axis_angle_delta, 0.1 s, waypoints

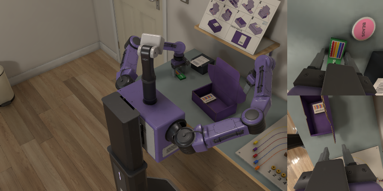R 583 -158 1012, 3 27 -96, 99 -12 0, 44. L 570 407 795, 0 0 -100, 99 -16 0, 64. Base. Camera -569 -929 2125, 40 64 -65, 82 -57 -6

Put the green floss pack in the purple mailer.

right position: 0.1 0.0 -0.1
left position: 0.0 0.0 0.0; rotation: 0.93 0.33 -0.18 0.4; gripper: 3.5
